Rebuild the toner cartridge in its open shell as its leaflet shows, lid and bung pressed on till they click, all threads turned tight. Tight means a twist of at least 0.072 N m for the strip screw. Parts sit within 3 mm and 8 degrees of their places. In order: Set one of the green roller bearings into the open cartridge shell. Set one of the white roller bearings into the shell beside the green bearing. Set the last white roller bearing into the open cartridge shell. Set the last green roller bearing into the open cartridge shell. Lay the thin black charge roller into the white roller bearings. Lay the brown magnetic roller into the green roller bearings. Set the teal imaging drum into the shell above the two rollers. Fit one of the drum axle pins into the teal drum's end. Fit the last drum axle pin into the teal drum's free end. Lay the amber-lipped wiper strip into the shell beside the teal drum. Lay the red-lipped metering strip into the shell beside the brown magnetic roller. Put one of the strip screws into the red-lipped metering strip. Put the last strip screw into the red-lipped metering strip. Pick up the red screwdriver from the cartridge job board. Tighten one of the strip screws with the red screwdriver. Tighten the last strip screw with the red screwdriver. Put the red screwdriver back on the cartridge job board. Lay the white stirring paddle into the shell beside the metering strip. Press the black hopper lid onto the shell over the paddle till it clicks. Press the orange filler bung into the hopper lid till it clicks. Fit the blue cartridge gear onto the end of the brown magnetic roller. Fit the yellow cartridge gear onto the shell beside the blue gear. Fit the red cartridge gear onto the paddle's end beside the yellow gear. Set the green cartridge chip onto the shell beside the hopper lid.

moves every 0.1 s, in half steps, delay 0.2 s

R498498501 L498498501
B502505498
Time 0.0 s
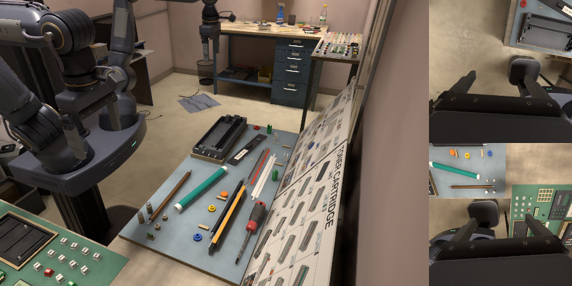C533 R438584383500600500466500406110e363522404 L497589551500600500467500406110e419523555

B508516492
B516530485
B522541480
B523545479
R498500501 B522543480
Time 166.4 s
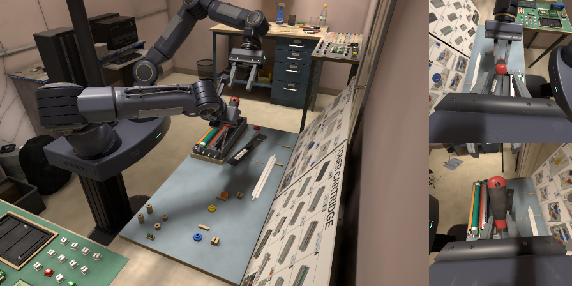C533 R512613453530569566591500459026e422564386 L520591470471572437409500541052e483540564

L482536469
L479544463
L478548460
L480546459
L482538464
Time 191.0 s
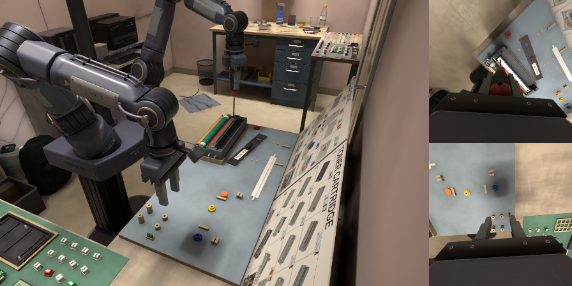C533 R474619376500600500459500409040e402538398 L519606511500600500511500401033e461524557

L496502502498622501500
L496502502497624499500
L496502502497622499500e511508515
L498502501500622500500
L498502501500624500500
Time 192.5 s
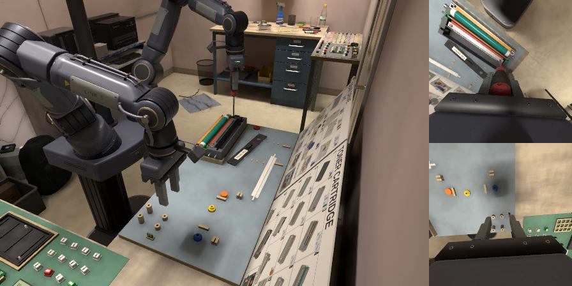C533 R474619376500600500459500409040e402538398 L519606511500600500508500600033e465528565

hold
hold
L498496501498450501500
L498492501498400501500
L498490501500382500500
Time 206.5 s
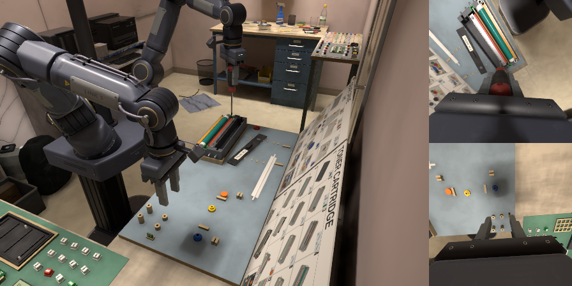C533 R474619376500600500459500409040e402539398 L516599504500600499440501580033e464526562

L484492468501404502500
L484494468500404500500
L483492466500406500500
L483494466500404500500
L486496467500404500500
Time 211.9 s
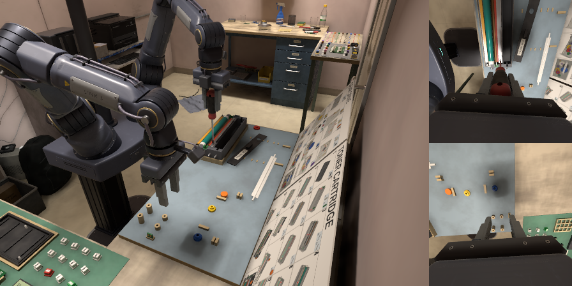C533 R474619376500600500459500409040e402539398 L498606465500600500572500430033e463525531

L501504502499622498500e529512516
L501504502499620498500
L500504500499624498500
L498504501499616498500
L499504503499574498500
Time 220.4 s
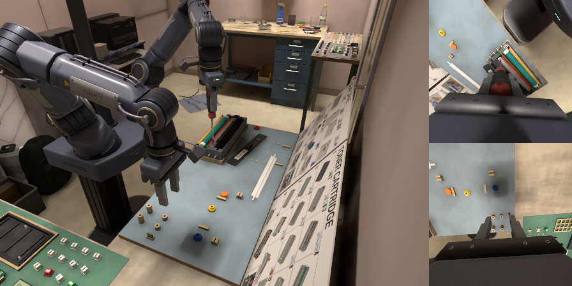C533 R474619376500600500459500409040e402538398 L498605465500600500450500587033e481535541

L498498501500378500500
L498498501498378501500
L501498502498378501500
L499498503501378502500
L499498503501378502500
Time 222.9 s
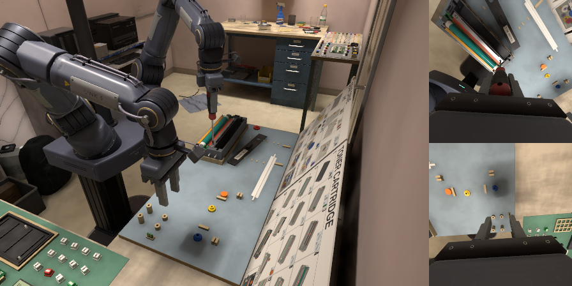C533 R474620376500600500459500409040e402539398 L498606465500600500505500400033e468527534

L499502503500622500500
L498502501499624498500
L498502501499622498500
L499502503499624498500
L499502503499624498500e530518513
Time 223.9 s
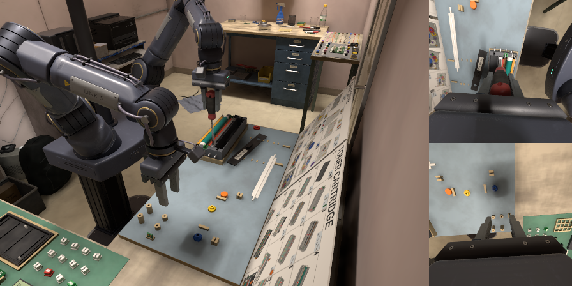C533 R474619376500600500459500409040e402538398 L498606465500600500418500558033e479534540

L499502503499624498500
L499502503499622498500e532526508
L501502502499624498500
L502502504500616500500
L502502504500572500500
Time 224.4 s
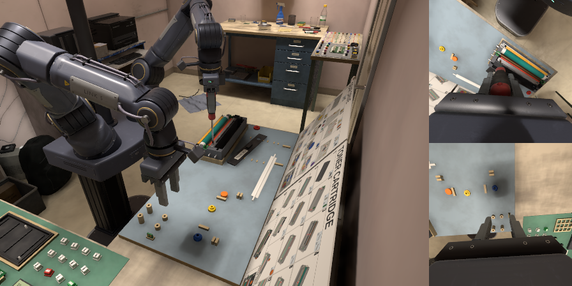C533 R474619376500600500459500409040e402538398 L498606465500600500527500596033e486539542

L499502503499530498500
L499502503499506498500
hold
L499500503500492500500
L499496503500452500500
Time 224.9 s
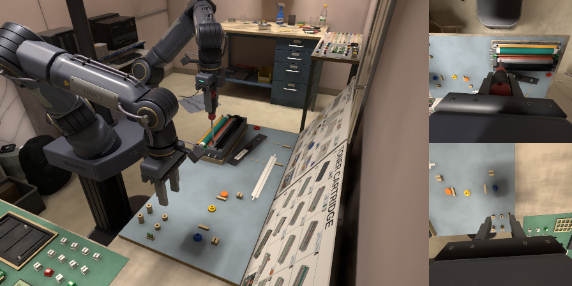C533 R474619376500600500459500409040e402538398 L498606465500600500547500588033e488541543

L499490503500406500500
L498490501500384500500
L498494501500380500500
L499498503500380500500e479484492
L499498503500378500500
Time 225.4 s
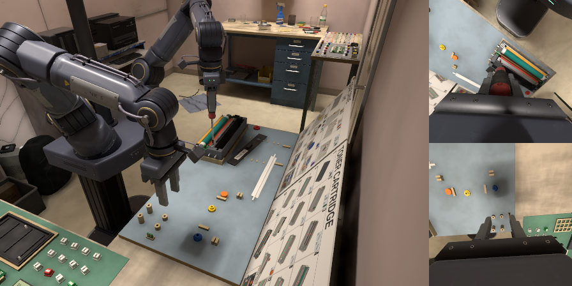C533 R474619376500600500459500409040e402538398 L498605465500600500470500596033e482536541

L498498501500378500500
L498496501500378500500
L498498501498378501500
L501498502498380501500
L499498503500380500500
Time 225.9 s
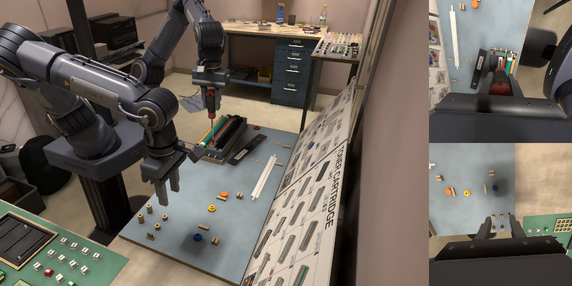C533 R474619376500600500459500409040e402538398 L498605464500600499401500514033e476531539

L499498503500378500500
L499498503500380500500e487492490
L501498502498378501500
L501498502498380501500
L499498503499380503500
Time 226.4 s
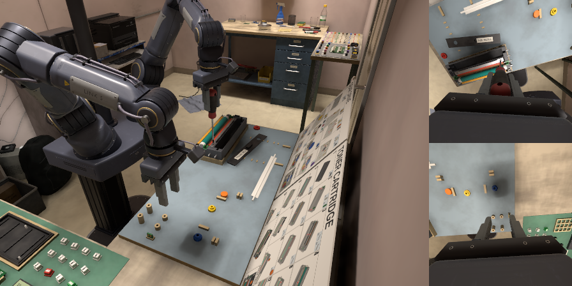C533 R474619376500600500459500409040e402538398 L498605464500600499453500412033e471528536

L497498503499378503500
L499498503500382500500
L499498503500380500500
L499498503500378500500
L497502503500378500500
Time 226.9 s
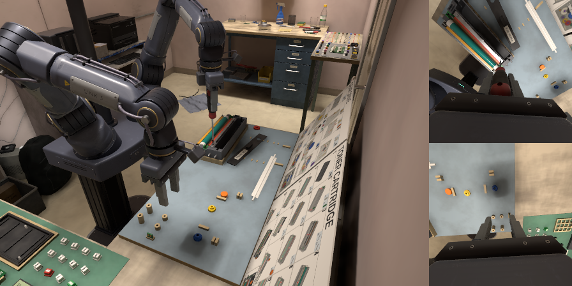C533 R474619376500600500459500409040e402538398 L498605465500600499550499413033e465526533

L497504503500386500500
L499506503500430500500
L499506503500482500500
L499504503499546498500
L499502503499596498500
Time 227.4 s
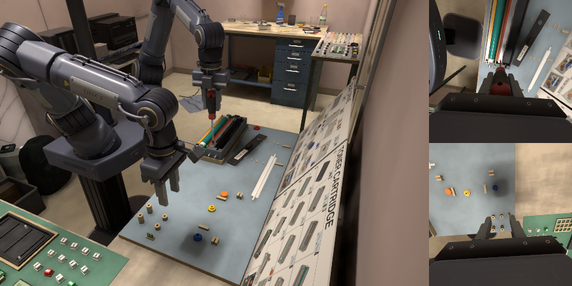C533 R474619376500600500459500409040e402538398 L498606465500600500596500471033e461524530

L501502502500616500500
L501502502500622500500e531514515
L501502502499622498500
L499502503499622498500
L499502503499622498500
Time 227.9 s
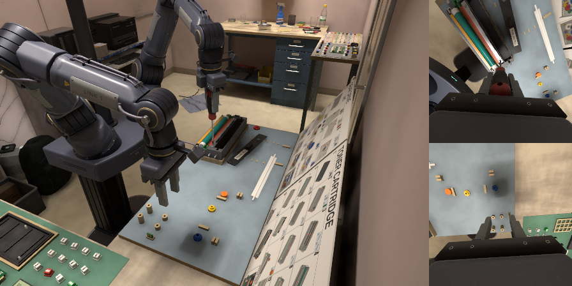C533 R474620376500600500459500409040e402539398 L498606465500600500527500404033e467527534

L499502503499624498500
L499502503500624500500
L498502501500624500500
L498502501499624498500
L499502503499624498500
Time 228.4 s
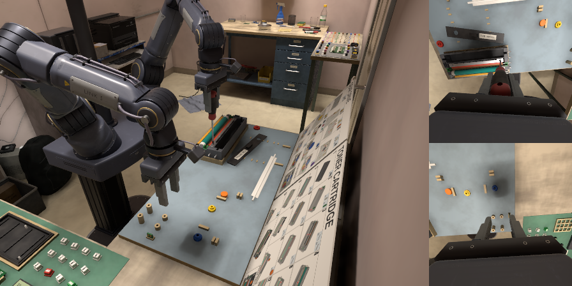C533 R474619376500600500459500409040e402539398 L498606464500600499425500433033e472529537

L499502503499626498500
L499502503499624498500e531520510
L499502503499622498500
L499502503499622498500
L499502503499626498500
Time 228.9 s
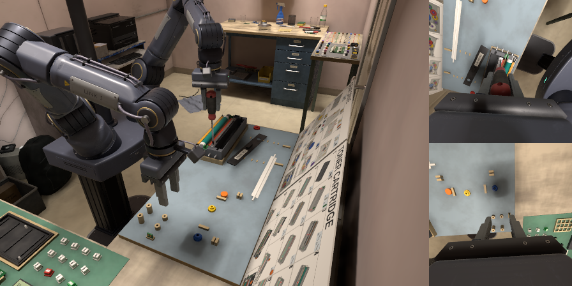C533 R474619376500600500459500409040e402539398 L498606465500600500407500538033e478533540

L499502503499624498500
L499502503499620498500
L499502503499622498500
L502502504500622500500e532528508
L502502504500614500500
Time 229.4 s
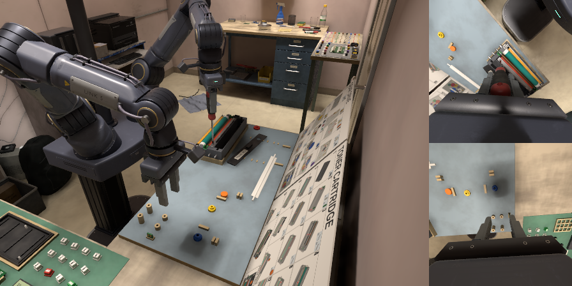C533 R474619376500600500459500409040e402539398 L498606465500600500495500600033e484538542

L500502504499572498500
L499502503499530498500
hold
hold
L499496503500450500500
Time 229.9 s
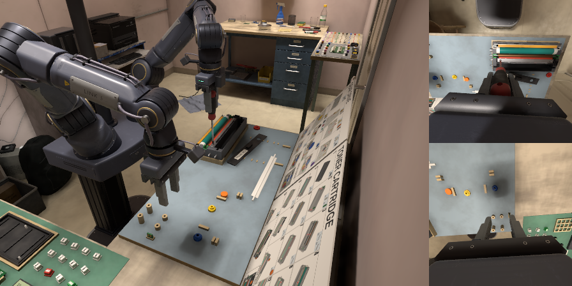C533 R474619376500600500459500409040e402539398 L498606465500600500548500588033e488541543

L499490503500400500500
L498490501500382500500
L498494501500382500500
L499498503500380500500e482484493
L499498503500378500500
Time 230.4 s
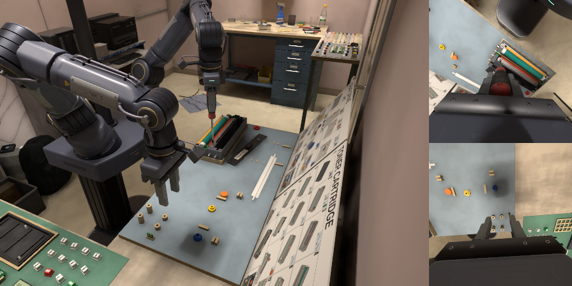C533 R474619376500600500459500409040e402539398 L498605465500600500471500596033e483536541

L498498501500380500500
L498496501500380500500
L499498503500382500500
L501498502498378501500
L501498502498378501500
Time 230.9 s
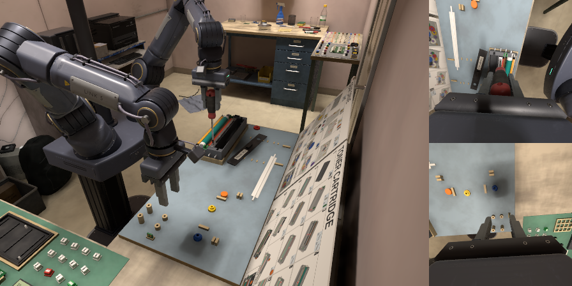C533 R474619376500600500459500409040e402538398 L498605465500600500401500515033e476532539

L499498503500378500500
L499498503500380500500
L499498503500380500500e485492491
L499498503498380501500
L501498502498378501500
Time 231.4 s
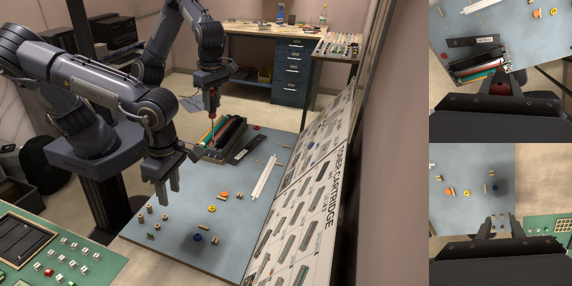C533 R474619376500600500459500409040e402538398 L498605465500600500444500417033e471528536

L499498503499380503500
L499498503501378502500
L499498503500380500500
L497500503500378500500
L497502503500380500500
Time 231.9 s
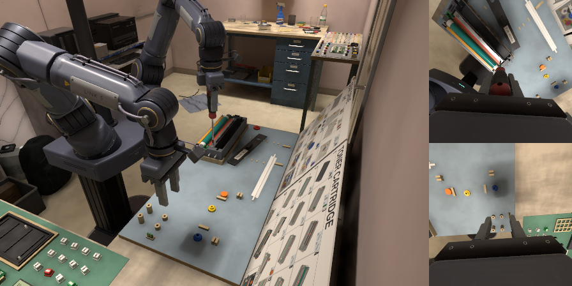C533 R474619376500600500459500409040e402538398 L498605465500600499560500420033e465526533

L499504503500388500500
L499506503500428500500
L499506503500480500500
L499504503499546498500
L499502503499596498500
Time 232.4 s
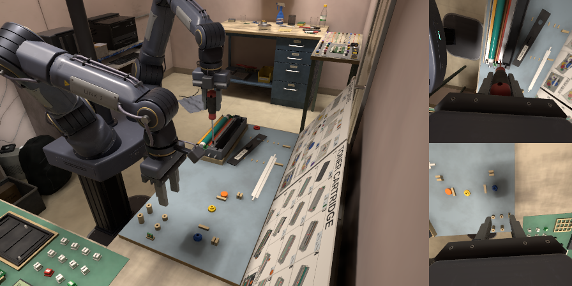C533 R474619376500600500459500409040e402538398 L498606465500600500596500471033e461525530

L501502502499616498500e529512516
L501502502500622500500
L501502502500622500500
L499502503499624498500
L499502503499624498500
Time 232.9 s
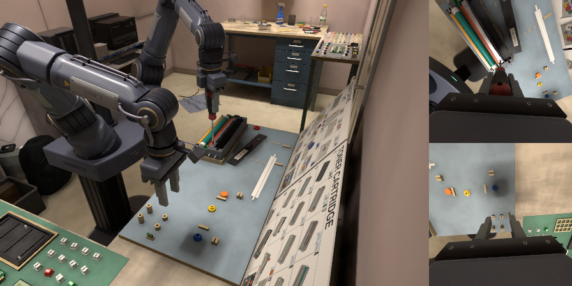C533 R474620376500600500459500409040e402539398 L498606465500600500517500402033e467527534

L499502503499626498500
L498502501499624498500
L498502501499622498500
L499502503499622498500
L499502503500624500500
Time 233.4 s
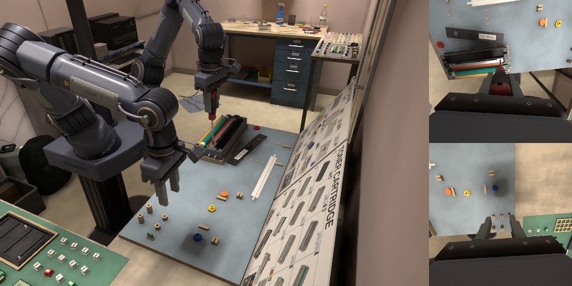C533 R474619376500600500459500409040e402539398 L498606464500600499418500442033e472529537

L499502503499622498500
L499502503499624498500e529520511
L499502503499622498500
L499502503499622498500
L499502503499624498500
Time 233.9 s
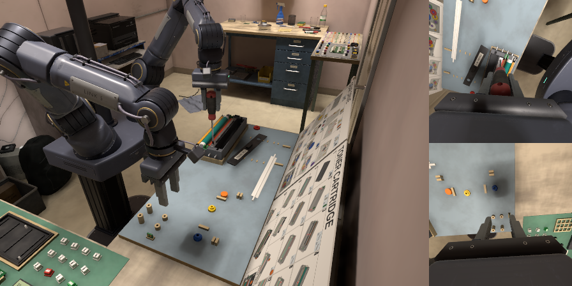C533 R474620376500600500459500409040e402539398 L498606465500600500408500538033e478533540

L499502503499624498500
L499502503499622498500
L500502504499622498500e533526510
L501502502499624498500
L502502504500614500500
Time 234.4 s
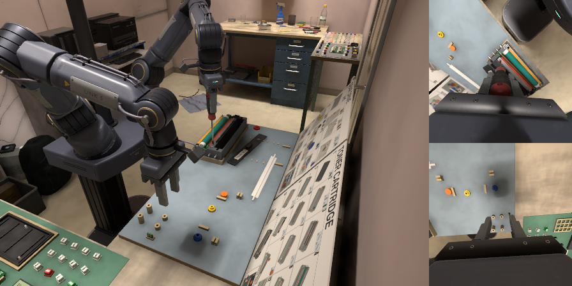C533 R474619376500600500459500409040e402539398 L498606465500600500495500600033e485538542

L501502502500574500500
hold
L499502503499506498500
hold
L499500503500494500500
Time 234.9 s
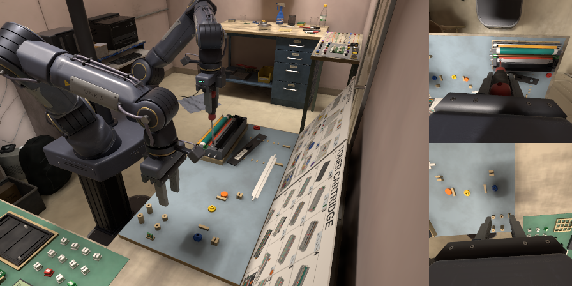C533 R474619376500600500459500409040e402538398 L498606465500600500547500588033e489542543

L501496502498456501500
L499490503498412501500
L498490501500392500500
L498494501501388497500
L498498501500388500500
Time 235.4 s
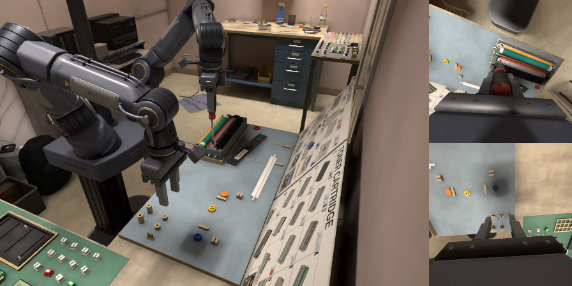C533 R474619376500600500459500409040e402538398 L498605465500600499496501600033e485538542

L499498503498386501500e482486493
L499498503498386501500
L499498503501388502500
L498498501501388502500
L498498501500388500500
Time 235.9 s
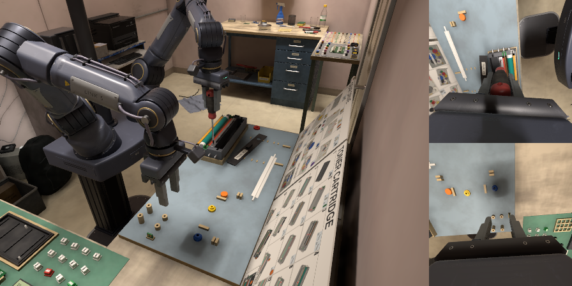C533 R474619376500600500459500409040e402539398 L498606465500600500407500536033e479533540

L499496503500386500500
L499498503500388500500
L501498502498386501500
L499498503498388501500e488492492
L499500503500388500500
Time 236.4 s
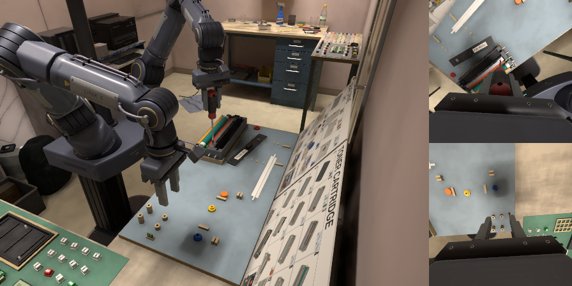C533 R474619376500600500459500409040e402539398 L498605464500600499416500445033e472529537

L499504503500394500500
L499506503500434500500
L499506503500482500500
L499504503500540500500
L499502503500584500500
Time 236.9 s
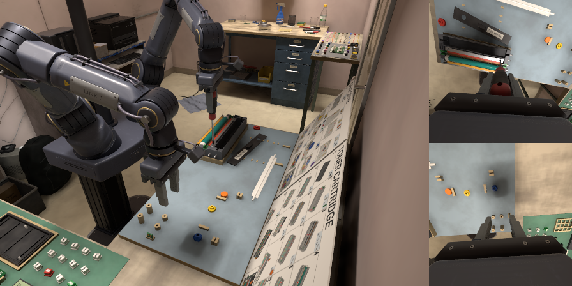C533 R474619376500600500459500409040e402538398 L498606464500600500471500404033e470528535

L499502503500606500500
L499502503499606498500
L499502503499608498500
L499502503499608498500
L499502503500608500500
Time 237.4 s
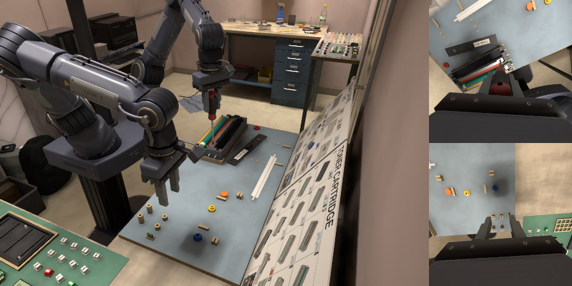C533 R474619376500600500459500409040e402538398 L498607464500600499408500462033e474530538

L499502503499602498500e526518508
L499502503499566498500
hold
hold
hold
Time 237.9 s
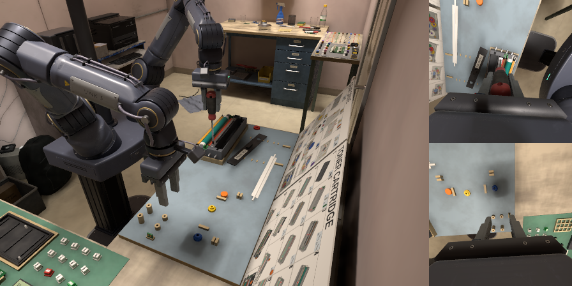C533 R474619376500600500459500409040e402539398 L498607465500600499404500528033e478533540

L499502503500532500500
L499502503499556498500
L499502503499542498500
L499502503500516500500
hold
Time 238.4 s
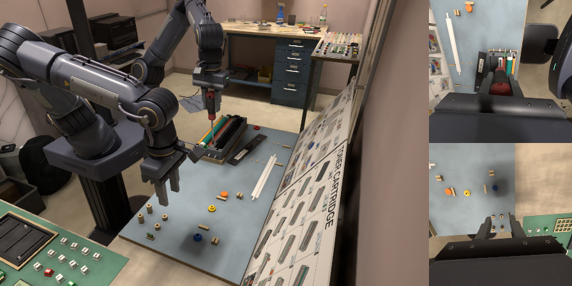C533 R474619376500600500459500409040e402539398 L498607465500600499414500551033e479534540

hold
L498502501499518498500
L499502503499532498500
L499502503499524498500
hold
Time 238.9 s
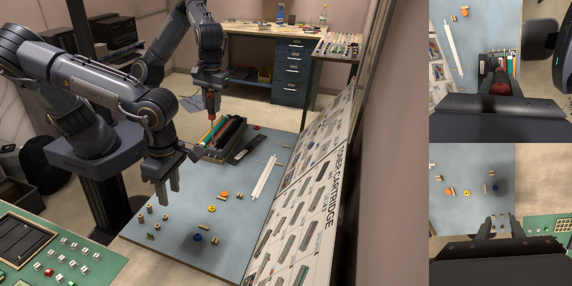C533 R474619376500600500459500409040e402539398 L498607465500600499420500560033e480534540

hold
R505494517504494498506 L499500503500496500500
R515490535507484497500 L499498503500490500500
R531480565514468492500 L499494503500490500500
R545472592520452487500e507508490 L499490503
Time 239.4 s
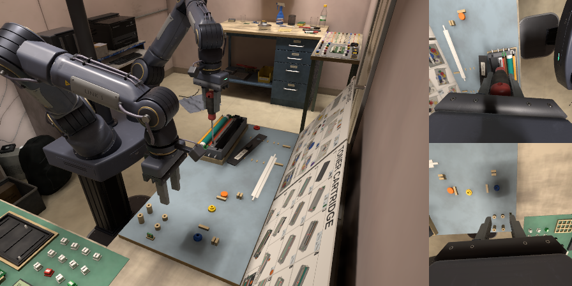C533 R476618381501600504467504406046e402539398 L498606465500600499419500559033e480534540

R553464610525438478500e509514485 L499486503
R558458621528426470500 L498484501
R558456621530422463500 L500484500498500501500
R558458621527422457500 L504486498493498503500
R559462618527422451500 L516492491473492512500
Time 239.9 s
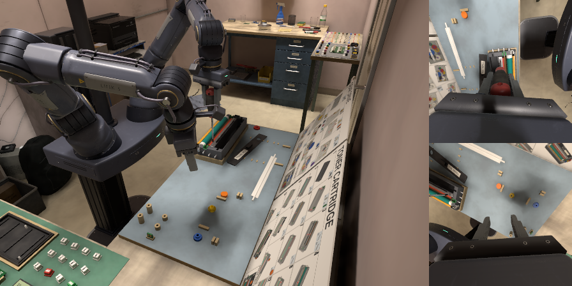C533 R490609407514595529524525406046e404542395 L498603465500600499419500558033e479534540

R554466612522428446500e529548466 L529500481451486524500
R551474606520434441500 L540512476439484531500
R547484602519438439500 L547522473435482535500
R536500582513456455500 L546524475442484532500
R524514555506476473500 L541520480457488526500
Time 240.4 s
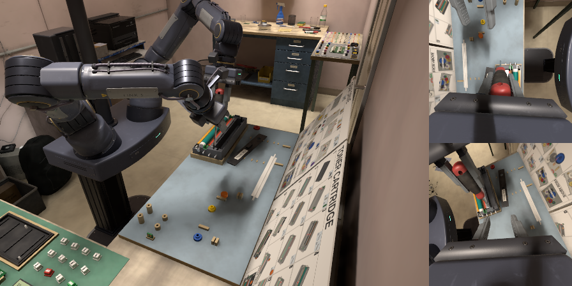C533 R506602438528573562588507453046e412554387 L508606458479586453411503545033e486539554

R513518534503490488500 L529514487470492517500
R506514519 L516508493481496511500
R500508511 L505502498
R498504505
R498502501
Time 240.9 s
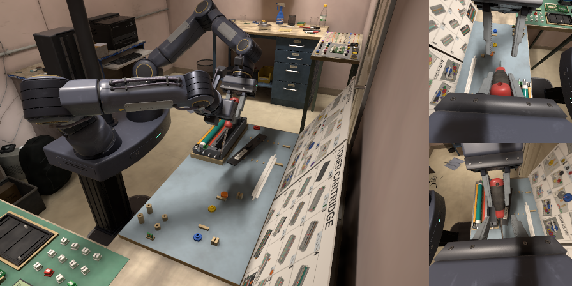C533 R509605445529570566591500459046e416559386 L514609455472571436409501541033e494550561

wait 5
L498498501
L497498499
hold
hold
hold
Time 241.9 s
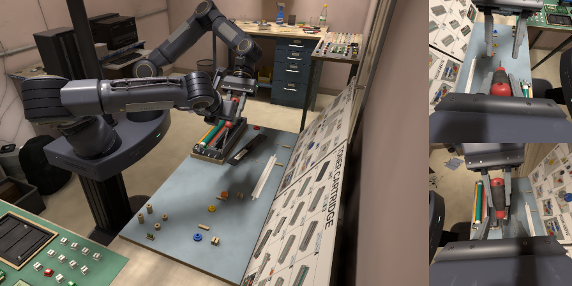C533 R509606445529570566591501459046e417560386 L513609455472572436409501541033e494550560

R501506508499500498500
R503514516
R507524525499498498500
R511528530
R510526528
R507520521
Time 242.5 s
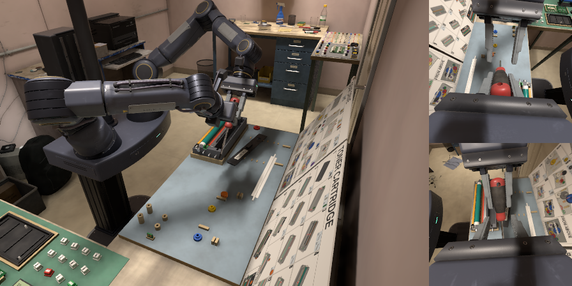C533 R511610449529570565591499460046e420561386 L513609455472572436409501541033e494550560

R504514514
R501506508
hold
hold
R498498501499500498460
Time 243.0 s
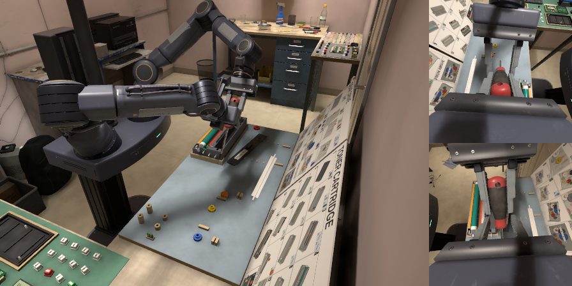C533 R513614453529570565591499460046e423562387 L513609455472572436409501541033e494550560

R498498501499500498460
R498498501500500500460
hold
R498500501500500500468
hold
